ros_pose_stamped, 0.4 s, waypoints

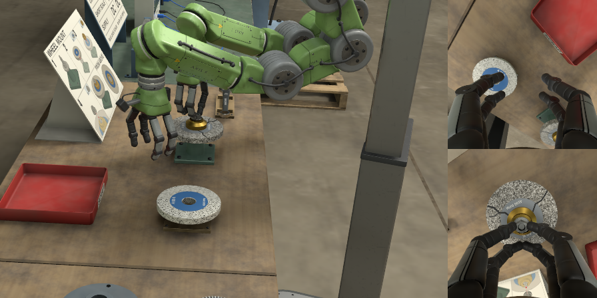R 407 85 130, 0 0 -100, 13 99 0, 14, tips 19 -16 147, 18 15 146, -18 6 143, -18 -6 143. L 397 393 171, 0 0 -100, 85 -53 0, 62, tips 18 39 147, 18 -39 147, -18 -39 147, -18 39 147. Base. Camera -144 1710 895, 24 -86 -45, -95 -29 6
right_pose: {position: {x: 0.4070, y: 0.0853, z: 0.1298}, orientation: {x: -0.064, y: -0.998, z: 0.000, w: 0.001}}
right_gripper: {position: 0.0142}
right_thumb: {thumb_x: 0.0189, thumb_y: -0.0156, thumb_z: 0.1466}
right_index: {index_x: 0.0184, index_y: 0.0146, index_z: 0.1465}
right_middle: {middle_x: -0.0184, middle_y: 0.0056, middle_z: 0.1432}
right_ring: {ring_x: -0.0184, ring_y: -0.0056, ring_z: 0.1432}
left_pose: {position: {x: 0.3971, y: 0.3928, z: 0.1709}, orientation: {x: 0.873, y: 0.487, z: 0.000, w: 0.000}}
left_gripper: {position: 0.0619}
left_thumb: {thumb_x: 0.0184, thumb_y: 0.0392, thumb_z: 0.1466}
left_index: {index_x: 0.0184, index_y: -0.0387, index_z: 0.1468}
left_middle: {middle_x: -0.0184, middle_y: -0.0387, middle_z: 0.1468}
left_ring: {ring_x: -0.0184, ring_y: 0.0387, ring_z: 0.1468}
base: {forward: 0.0000, left: 0.0000, turn_left: 0.000}

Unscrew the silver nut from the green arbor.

right_pose: {position: {x: 0.4026, y: 0.1002, z: 0.1301}, orientation: {x: 0.405, y: -0.915, z: -0.001, w: 0.004}}
right_gripper: {position: 0.0000}
right_thumb: {thumb_x: 0.0178, thumb_y: 0.0024, thumb_z: 0.1386}
right_index: {index_x: 0.0184, index_y: -0.0093, index_z: 0.1354}
right_middle: {middle_x: -0.0184, middle_y: -0.0084, middle_z: 0.1362}
right_ring: {ring_x: -0.0184, ring_y: 0.0084, ring_z: 0.1362}
left_pose: {position: {x: 0.3976, y: 0.3926, z: 0.1708}, orientation: {x: 0.873, y: 0.487, z: 0.000, w: 0.000}}
left_gripper: {position: 0.0622}
left_thumb: {thumb_x: 0.0184, thumb_y: 0.0386, thumb_z: 0.1468}
left_index: {index_x: 0.0184, index_y: -0.0390, index_z: 0.1468}
left_middle: {middle_x: -0.0184, middle_y: -0.0390, middle_z: 0.1468}
left_ring: {ring_x: -0.0184, ring_y: 0.0391, ring_z: 0.1468}
